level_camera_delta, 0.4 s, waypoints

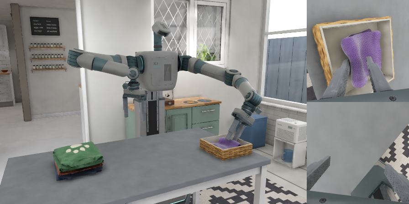R -115 355 1401, 0 100 0, -79 0 61, 128. L 417 458 1271, -51 83 -23, -76 -56 -34, 40. Base. Camera 517, 0 19 98, 100 1 0

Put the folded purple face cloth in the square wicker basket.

R500500500 L534381518500500499500 B500500500
